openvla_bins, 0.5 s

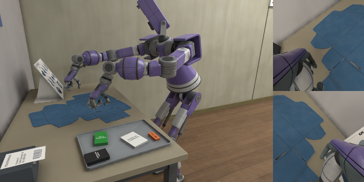R -457 -12 1325, 16 89 42, -68 41 -61, 39, tips 15 7 121, 16 79 112, 6 43 74, -10 40 66. L -193 91 977, 20 91 37, 87 -33 35, 26, tips 16 -18 106, 17 -75 107, 6 -43 74, -10 -40 66. Base. Camera 1230, -1 -96 -29

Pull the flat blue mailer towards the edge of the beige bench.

128 141 132 128 128 128 66 129 135 120 128 127 129 128 128 128 129 128 128 129 141 132 128 128 128 69 128 128 128 128 128 128 128 128 128 128 128 128 128 128 128
